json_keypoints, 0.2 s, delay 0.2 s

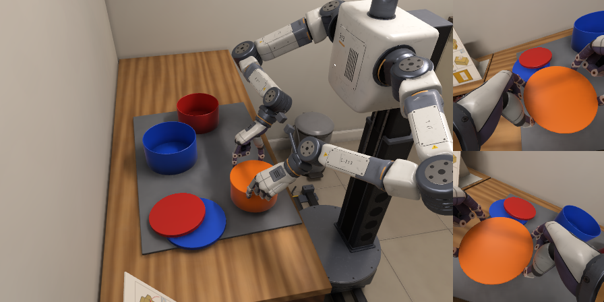R 466 85 117, 3 33 -94, 100 -6 1, 49, tips 0 4 123, 12 93 125, 6 44 69, -10 40 61, -21 40 55. L 459 214 117, 6 -33 -94, -99 -16 0, 50, tips 0 -3 122, 12 -93 125, 6 -44 69, -9 -40 61, -20 -39 55. Base. Camera 739 955 935, -17 -75 -64, -97 23 -1
{"right": {"points": [462.3, 45.6, 230.5, 431.6, 87.1, 116.8, 500.4, 83.0, 117.6], "thumb": [-0.1, 4.3, 122.8], "index": [11.5, 92.7, 125.1], "middle": [6.2, 43.7, 68.5], "ring": [-9.6, 39.9, 60.7], "little": [-20.7, 40.0, 54.7]}, "left": {"points": [452.3, 253.2, 230.2, 424.6, 208.0, 117.0, 493.7, 219.5, 117.2], "thumb": [0.4, -3.3, 122.4], "index": [11.5, -93.1, 124.5], "middle": [6.1, -43.8, 69.2], "ring": [-9.5, -39.8, 60.9], "little": [-20.5, -38.9, 54.8]}, "base": [0.0, 0.0, 0.000]}

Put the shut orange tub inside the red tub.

{"right": {"points": [466.2, 24.3, 250.4, 442.3, 67.4, 137.7, 496.4, 64.5, 138.1], "thumb": [14.7, 10.7, 125.2], "index": [14.9, 83.8, 126.4], "middle": [6.3, 43.8, 64.4], "ring": [-9.5, 40.9, 57.8], "little": [-20.8, 40.0, 52.1]}, "left": {"points": [457.8, 217.2, 250.4, 430.6, 170.7, 137.8, 498.2, 181.0, 138.0], "thumb": [15.4, -3.1, 124.3], "index": [15.5, -89.3, 125.5], "middle": [6.1, -43.8, 69.3], "ring": [-10.4, -41.0, 61.4], "little": [-20.8, -39.7, 56.5]}}
